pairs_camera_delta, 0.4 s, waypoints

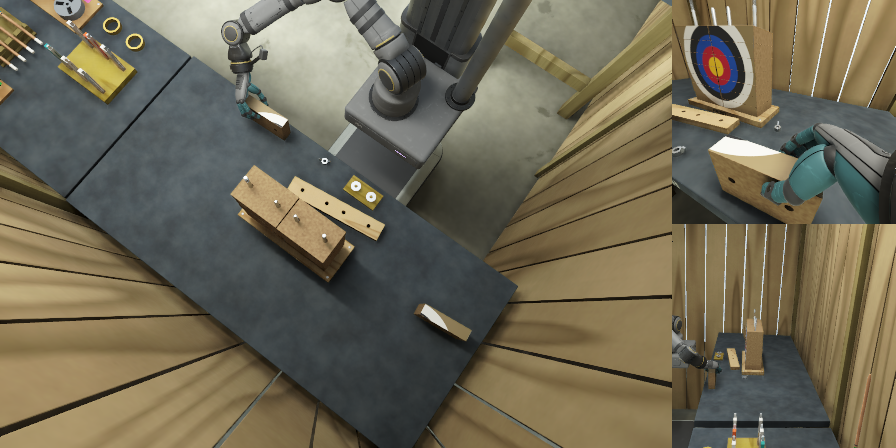R -224 -337 1301, 53 50 69, -56 81 -16, 31, tips 13 16 105, 18 59 106, 4 61 105. Base. Camera 1296, 0 -19 -98

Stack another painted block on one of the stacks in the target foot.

position x=+10 y=+8 z=-40 rotation rx=+4.1 ry=-4.8 rz=-6.3 grip=-17 thumb thumb_x=+2 thumb_y=+19 thumb_z=-5 index index_x=-1 index_y=-14 index_z=-4 middle middle_x=+0 middle_y=-8 middle_z=-2 | base forward=+0 left=+0 turn_left=+0.0
